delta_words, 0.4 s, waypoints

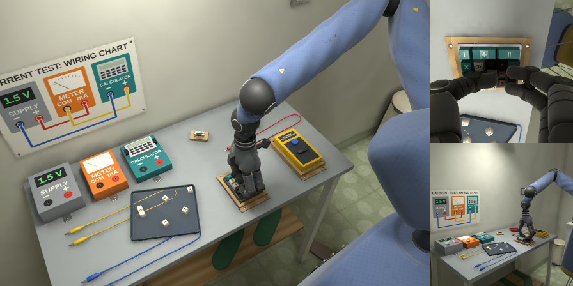R 94 915 659, 4 100 -9, 46 -9 -88, 13, tips 0 -18 156, 15 17 160, -15 17 160. Camera 954, 0 74 68, 100 -1 0

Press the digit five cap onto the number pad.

R left 7 up 5 near 3 tipaway 2 ccw 1 tipleft 1 open 1t500498505i500501501m500500500
